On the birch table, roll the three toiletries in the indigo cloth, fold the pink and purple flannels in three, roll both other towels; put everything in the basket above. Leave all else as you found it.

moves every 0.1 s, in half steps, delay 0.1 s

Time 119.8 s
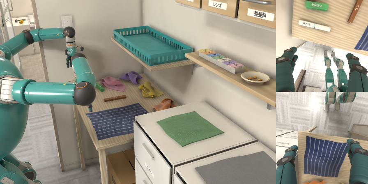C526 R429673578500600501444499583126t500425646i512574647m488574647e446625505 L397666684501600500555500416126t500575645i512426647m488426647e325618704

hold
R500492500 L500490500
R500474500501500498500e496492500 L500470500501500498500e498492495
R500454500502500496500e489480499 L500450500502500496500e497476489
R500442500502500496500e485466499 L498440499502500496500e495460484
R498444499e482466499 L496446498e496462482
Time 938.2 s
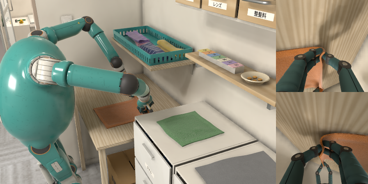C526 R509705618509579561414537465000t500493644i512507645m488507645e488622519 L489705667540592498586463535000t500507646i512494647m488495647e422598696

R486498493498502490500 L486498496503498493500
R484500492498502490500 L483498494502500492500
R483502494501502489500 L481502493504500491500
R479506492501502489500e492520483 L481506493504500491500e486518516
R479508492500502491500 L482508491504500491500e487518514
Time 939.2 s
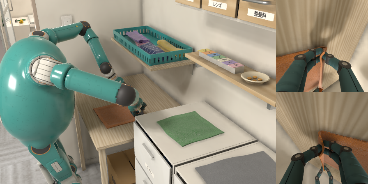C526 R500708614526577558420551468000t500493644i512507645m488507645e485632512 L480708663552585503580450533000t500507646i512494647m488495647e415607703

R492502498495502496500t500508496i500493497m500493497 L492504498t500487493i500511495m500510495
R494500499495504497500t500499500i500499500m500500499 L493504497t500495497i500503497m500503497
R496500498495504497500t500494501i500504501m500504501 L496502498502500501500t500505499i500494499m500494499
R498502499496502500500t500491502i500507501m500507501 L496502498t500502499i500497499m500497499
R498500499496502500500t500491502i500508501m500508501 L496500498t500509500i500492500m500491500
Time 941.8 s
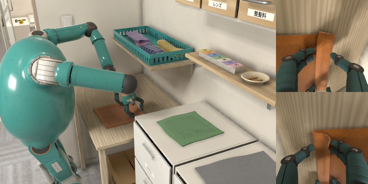C526 R496709617537591520416542466043t500470646i512529647m488529647e487629536 L481709651540591512584458535044t500531645i512470647m488470647e427606690

R502500501497500505500t500496500i500504500m500503500 L502500501499500506500t500504500i500496500m500496500
R502500501497500507500t500496500i500504500m500504500 L504500500497500507500i500497500m500497500
R501500503497500507500 L504500502497500507500t500504500i500496500m500496500
R504500502497500507500t500496500i500504500m500505500 L505500503497500507500
R504500502497500507500i500504500 L505500503497500507500t500504500i500496500m500496500
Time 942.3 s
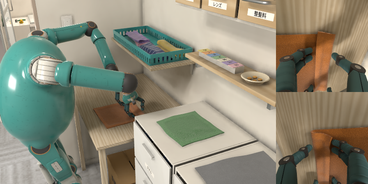C526 R496709617532593517414536465052t500465646i512534647m488534647e487629537 L482709651535593511586464535052t500535645i512466647m488466647e428604690

R502500501498500510500t500495500i500505500m500505500 L507500503497500507500
R502500501498500510500 L507502503497500507500t500504500i500496500m500496500e507492490
R504500500497500507500t500495500i500505500m500505500 L507502503497500507500e507494490
R504502502497500507500 L508500502497500507500t500504500i500496500m500496500
R504502502497500507500t500495500i500505500m500505500 L505502503497500507500
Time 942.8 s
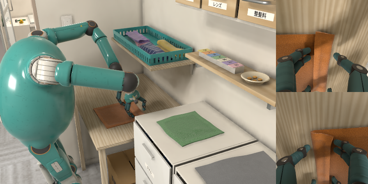C526 R497709617524596514411528464065t500458646i512540647m488540647e487628539 L484709652528596507589472537061t500540645i512462646m488461647e429603688

R504502502497500507500t500498500i500502500m500502500 L504504502498500510500t500501500i500498500m500499500
R504504502496500514500 L505506503496500514500
R505508503493500519500 L507508503494500517500t500499500i500501500
R507510503491500520500t500505500i500496500m500496500 L507508503491500520500t500495500i500504500m500503500
R507508503491500518500t500503500i500497500m500497500 L505506503491500518500t500497500i500503500
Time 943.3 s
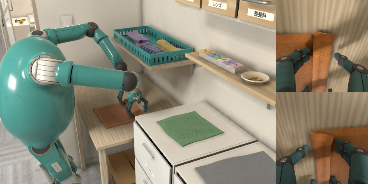C526 R498711618511599508408513463068t500457646i512542647m488542647e487629542 L485711653514599502592486538063t500540645i512461646m488460647e430606687

R505504503t500504500 L504504502495500511500t500496500m500503500
R506502501t500509499i500493499m500493499 L504502500t500492499i500507499m500507499
R505500503t500501500i500499500m500499500 L506500501501500498500t500499500i500501500m500501500
R505500503t500506499i500495499m500495499 L505500503t500494500i500505500m500505500
R505500503501500498500t500502500i500497500m500497500 L505500503501500498500t500499501
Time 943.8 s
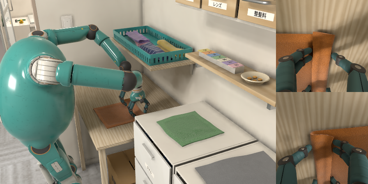C526 R500711619506600507408508463056t500463645i512537646m488537646e486629544 L486711653510600500592491538052t500535645i512465646m488465646e430609686

R505500503t500504500i500498500m500498500 L505500503501500498500t500495500i500504500
R505500503501500498500t500508499i500494500m500494500 L505500503t500489498i500509499m500509499
R507500503502500496500t500504500m500496500 L505500503502500496500t500482495i500514497m500513497
R505500503502500496500t500504500m500496500 L504500502t500484495i500513497m500513497
R504500500502500496500t500504501i500496501m500496501 L504500502502500496500t500487497i500512498m500512498
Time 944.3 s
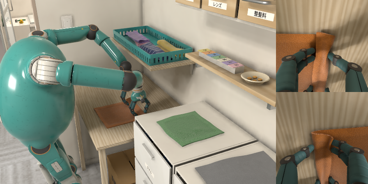C526 R501711619509599508408511463044t500470645i512531646m488532646e486629544 L488711654512599501592489538027t500520643i512476645m488476645e431609686

R506500501503500495500i500496500m500496500 L505500503503500495500t500492499i500509499m500509499
R505500503503500495500t500504500i500496500m500496500 L505500503503500495500t500494499i500507499m500507499
R505500503502500496500t500505500i500495500m500495500 L504500502503500495500t500494499i500506499m500507499
R506500501503500495500t500505500i500495500m500491500 L504500502503500495500i500505500
R504500500503500495500t500505500i500495500m500495500 L504500502t500495500i500505500m500505500
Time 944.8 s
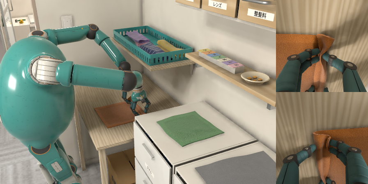C526 R503711620514599510409516463031t500477645i512525647m488525647e486629544 L489711654517598503591483537005t500510641i512487643m488487643e431607686

R504500502503500495500t500505500i500495500m500495500 L504500502503500495500t500495499
R504500502502500492500t500504500i500495500m500495500 L504500502502500490500t500493498i500506499m500506499
R502500501502500490500t500505500i500495500 L504498502503500488500t500493497i500507498m500507498
R504500502505500489500i500495500m500495500 L503500504506500487500t500492497i500507498m500508498
R502500501506500487500t500505500i500495500m500495500 L502500501506500487500t500491497i500507498e503488493
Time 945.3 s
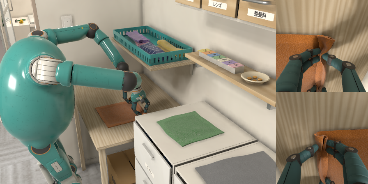C526 R504711621521597513410525464018t500483646i512518647m488518647e487629542 L490711655525596507589474537003t500509642i512489644m488489644e431606686

R503500499504500486500i500495500m500495500 L502500501505500489500i500507498
R500500500503500488500i500495500m500495500 L502500501505500489500t500490496i500508497m500508497
R499502502503500495500t500506497i500495498m500495498
R500500500t500513495i500491497m500491497 Lt500490495i500509497m500509497
Rt500516493i500489495m500489495 L500498500501500498500
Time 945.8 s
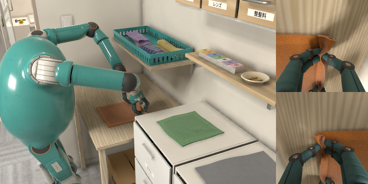C526 R504711621529594516412533464006t500489644i512512646m488512646e487629541 L491711655532594510587467536003t500509643i512489645m488489645e431605685

R500500500m500490496
Rt500511495i500492497m500491497 L500500500t500489495
Rt500509496i500494498m500492497
Rt500508496m500493497
R500500500498500504500t500504498i500497499m500495498
R498498499497500505500t500496500i500503500m500502500
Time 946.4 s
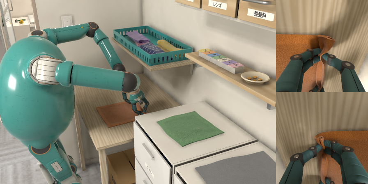C526 R504711620528595515412531464004t500490644i512511645m488512646e487629541 L491711655533594510587466536003t500509643i512490645m488489645e431605685

R497498501497500507500t500492501i500506501m500505501
R496498498498500510500t500491501i500507501m500506501
R495498497498500510500t500490501i500508501m500507501
R496500498497500507500
R496500500497500507500t500495500i500505500m500506500
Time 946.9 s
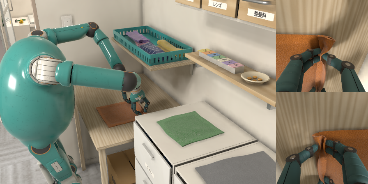C526 R503711620520597513410524463023t500479645i512519647m488519647e487629542 L491711655533594510587466536003t500509643i512490645m488489645e431605685

R496498498497500507500t500496500i500505500m500505500
R495498497497500505500t500496500i500505500m500505500
R495498497497500505500t500496500i500505500m500505500
R495498497497500505500t500496500i500504500m500505500
R496498498498500504500t500496500i500504500m500505500
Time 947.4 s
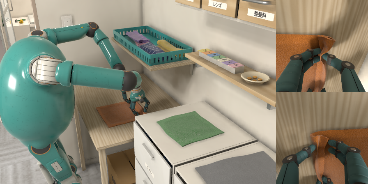C526 R501710619515598510409517463036t500473645i512526647m488526647e487628543 L491711655533594510587466536003t500509643i512490645m488489645e431605685

R496500498498500504500t500496500i500504500m500504500
R496500498497500505500t500496500i500505500m500504500
R496498498499500506500t500495500i500505500m500504500
R496496498499500506500i500504500m500504500
R499496497497500505500t500497500i500503500
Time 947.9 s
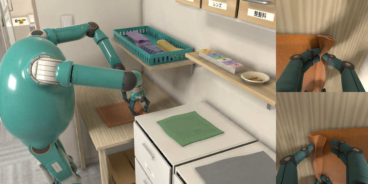C526 R500710619510599509408512463048t500467645i512532647m488532647e487628543 L491711655533594510587466536003t500509643i512490645m488489645e431605685

R498496499497500507500t500497500i500503500m500503500
R499496502497500507500t500498500
R499496502497500507500
hold
hold
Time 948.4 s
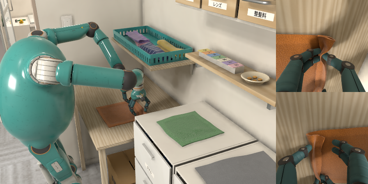C526 R500709619504600506408506462053t500464645i512535647m488534647e486628545 L491711655533594510587466536003t500509643i512490645m488489645e431605685

R500500500501500498500t500501500i500499500m500499500
R500492500504500491500t500502500i500498500m500498500e506486492
R503486499507500486500t500507499i500495499m500494499
R506482501506500483500t500505500i500495500m500494500
R505484503506500483500t500505500i500495500m500495500
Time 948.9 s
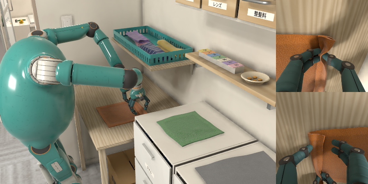C526 R501706619513599510409516463044t500469645i512531646m488530646e488625542 L491711655533594510587466536003t500509643i512490645m488489645e431605685

R509490504506500487500t500503500i500496500m500497500
R514498504504500491500t500503500i500498500m500497500
R515500505503500495500t500508498i500494499m500493498
R514500507502500496500t500501500i500499500m500499500
R513500506503500495500t500504499i500496499m500497499
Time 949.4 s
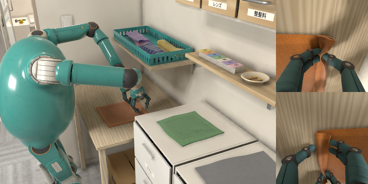C526 R504705621521597513410525463032t500475644i512526646m488524646e488625542 L491711655533594510587466536003t500509643i512490645m488489645e431605685

R509502504t500500501i500498501m500499501
R506506501500500500500t500502500i500499500m500499500
R502510501498500504500t500506499i500496499m500495499
R502514501497500507500t500500501i500499500m500499500
R502516501497500507500t500504499i500496499m500496499
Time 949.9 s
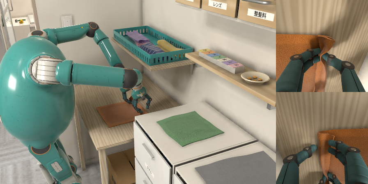C526 R506707621520597513410524463026t500479644i512523646m488522646e487626543 L491711655533594510587466536003t500509643i512490645m488489645e431605685

R499516502497500507500t500499501i500499501m500500501
R500514500497500507500t500503499i500499500m500498500
R500512500497500507500t500500501i500499501m500499501
R500508500497500505500t500502500i500499500m500498500
R498504499499500506500t500506499i500495499m500495499
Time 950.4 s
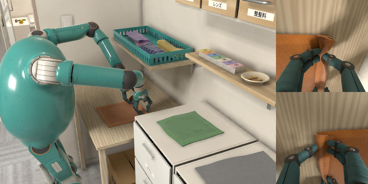C526 R506711621514599510409517463024t500479645i512521646m488520646e486628545 L491711655533594510587466536003t500509643i512490645m488489645e431605685

R498502499t500504500i500496500m500496500
R496502498502500496500t500502501
R496502498502500490500t500502501i500497501m500497501
R496502498503500488500i500496501
R496500498506500487500t500504499i500498500m500497500
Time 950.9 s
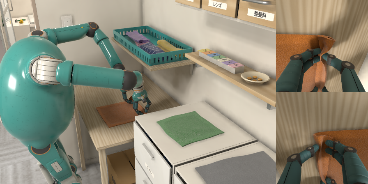C526 R505711621518598511409521463014t500484645i512516647m488515647e487628544 L491711655533594510587466536003t500509643i512490645m488489645e431605685

R496500498506500487500t500510496i500493497m500492497
R498502499503500488500t500516493i500488495m500488495
R500502500502500492500
R500500500m500493497
Rt500507497i500494498m500494498
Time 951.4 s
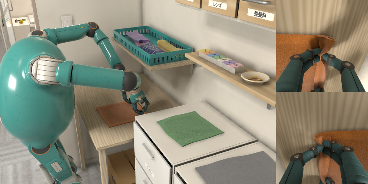C526 R505711621526595515412530464000t500494642i512509644m488507644e487628542 L491711655533594510587466536003t500509643i512490645m488489645e431605685

hold
Rm500494498
R500500500501500498500t500508497i500493498m500493498
R500500500502500496500
R498500499503500495500 L500500500501500498500m500509497
R498500499503500493500t500509496i500492497m500493497
R500502500503500495500m500492497 L498500499501500498500
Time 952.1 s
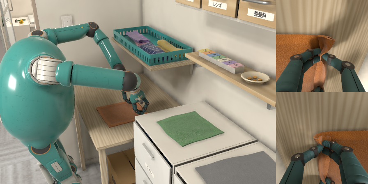C526 R504711621529594516413533464000t500494643i512508645m488507645e487629541 L491711655534594510587465536003t500509643i512490645m488490645e431605685

R500502500503500495500 L498500499502500496500i500509497
R500498500505500489500i500492497 L499498502503500493500
R498496499505500485500t500510495 L499496502504500486500
R498494499506500483500e502496496 L498494499506500483500t500488495e497502505
R498492499508500484500i500491497 L498492499509500482500m500509496
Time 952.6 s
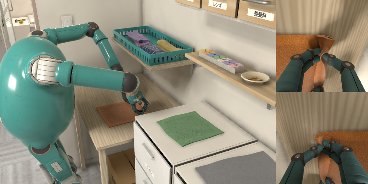C526 R504710621538590520416543466000t500494643i512508645m488506645e487629540 L490710655541590513584458535003t500510644i512490645m488490645e430605687

R501492498508500484500m500492497 L500490500508500484500
R498492499506500483500 L501492498506500483500i500509496m500510496
R497492501507500481500 L500492500507500481500t500487494
R497492501509500482500t500511495 L497492501509500480500i500510496
R498492499509500482500 L498492499509500480500e500514500
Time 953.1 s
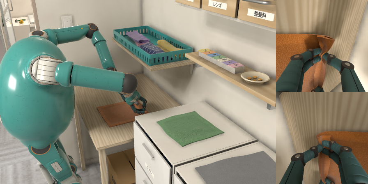C526 R504708621553581526425559470000t500494643i512507645m488506645e487631538 L490708655555581519575442531002t500510644i512490645m488490645e428609689

R501492498508500479500 L499492497507500481500
R498492499508500479500i500491496m500491496 L500492500507500481500
R497492501507500481500 L499492502509498480500
R499492502506500483500t500511494 L496494498509500482500e503518495
R500494500508500484500 L497496492506500483500e534474452
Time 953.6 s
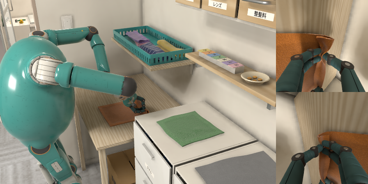C526 R504705621567568531437573474000t500494643i512507645m488505645e486634537 L490705655569568525563427526002t500510644i512491645m488490645e428613689

R498494499508500484500 L497498492505500485500e569426382
R499496497507500481500 L500492500508500484500e570424347
R499496497505500485500 L504490506507498486500e541458385
L502496505503498493500e516488448
hold
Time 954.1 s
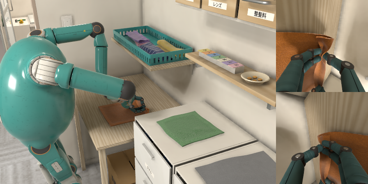C526 R504703620575556535448583479000t500494643i512507645m488505645e485637537 L490703654578556528552417521002t500510645i512491645m488491645e441600662

hold
hold
hold
hold
R500504500 L500504500
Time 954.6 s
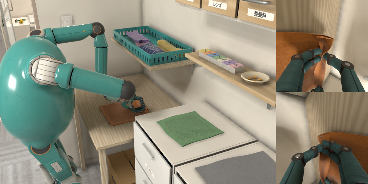C526 R504703621575556535448583479000t500494643i512507645m488505645e485637538 L490703655578556528552417521002t500510645i512491645m488491645e441600662

R500510500 L498508499
R498516499 L498514499
R496516498 L500516500e505512489
R495516497 L498516499e506510483
R495514497 L496514498e503510488
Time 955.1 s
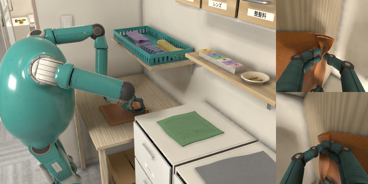C526 R504707620575556535448583479000t500494643i512507645m488505645e484640538 L490707655578556528552417521002t500510645i512491645m488491645e442603660

R495510497499500502500 L496510498499500502500e499508502
R491508496497500505500 L496510498497500505500e498504514
R489504495497500507500 L496508500497500505500e495502520
R491502496498500508500 L494506499497500505500e495500520
R490502498498500508500 L495502497497500507500e492496521
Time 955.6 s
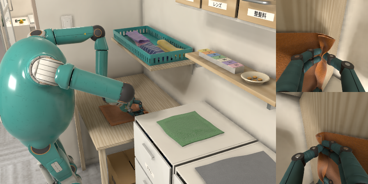C526 R501709619573559534445581478000t500494643i512507645m488505645e484640537 L489709655576559527554419523002t500510645i512491645m488491645e441604663

R486506496496500509500 L493504497495500511500e492496521
R486502496496500509500 L493502497498500510500e492492521
R489502495496500509500 L493502497498500510500e493496519
R491502496496500509500 L493502497495500511500e493494519
R495500497498500510500 L496500498496500509500e493492519
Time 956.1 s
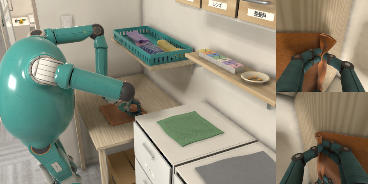C526 R498710618568566532439575475000t500494643i512507645m488505645e484639537 L487710654570567526562425526002t500510645i512491645m488491645e439603669

hold
R500500500499500502500 L500500500499500502500
L500500500
hold
hold
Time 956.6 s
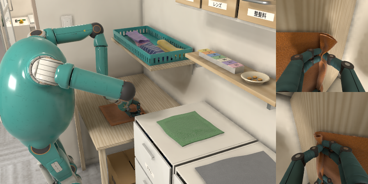C526 R498710618565569531436572474000t500494643i512507645m488505645e485638536 L486710653568569524564428527002t500510644i512491645m488490645e439602670

R500500500499500502500 L496500498499500502500
R498500499498500504500 L493500497498500504500e493502514
R498500499498500504500 L489500495498500504500e492504521
R498500499497500505500 L486500496497500505500e493504519
R496500498496500509500 L490500498498500510500e491496518
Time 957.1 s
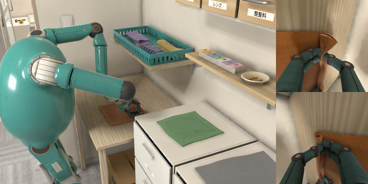C526 R497711618563572530433570473000t500494643i512507645m488505645e485637536 L484711652565572523567431528002t500510644i512491645m488490645e437603673

R498496499495500511500 L496498498496500514500e490488515
R499498497493500514500t500507497i500494498m500495498 L498498499493500514500t500489495i500508497m500508497
R496500498494500517500t500499500i500500499m500501500 L498500499492500516500e493484514
R498498499495500515500t500494502i500504501m500506502 L500496500492500516500t500493497i500505498m500506498
R498498499493500514500t500491502i500506501m500508502 L498498499492500516500t500500499i500501500m500501500e493486510
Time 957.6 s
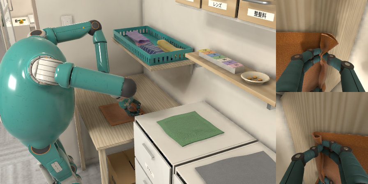C526 R496710617553581526425559469000t500493644i512508645m488507645e486633536 L483710652554582519576443532003t500510644i512490646m488490646e435599677

R498498499493500514500t500491502i500506502 L498496499494500517500t500504501i500497501m500497501
R498498499495500515500i500505501m500505501 L497498501494500517500t500506501i500495501m500496501e496486505
R498498499495500515500t500498500i500502500 L498500499492502516500t500506501m500495500
R498498499494500513500t500498500i500503500m500503500 L498500499493500514500t500505500i500496500m500496500e496492503
R496498498495500511500 L496498498495500511500
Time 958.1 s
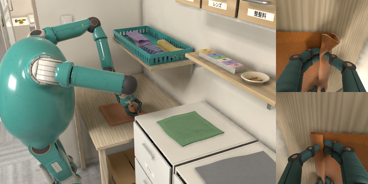C526 R495710617541589521418546466013t500484646i512514647m488514647e487630537 L482710652541590513583457535014t500516645i512485647m488485646e434595678

R494500499497500512500t500497500i500504500m500504500 L493500497496500509500t500502500i500497500m500497500e497498507
R494500499497500512500t500497500 L493500497497500507500e495502511
R495500497496500509500t500497500i500503500m500503500 L491500496497500507500t500502500i500497500m500497500e495502511
R495498497496500509500t500497500i500503500m500503500 L491498496497500505500e494502508
R493502497495500511500t500497500i500503500m500503500 L488502497498500508500t500502500i500498500m500498500e496506509
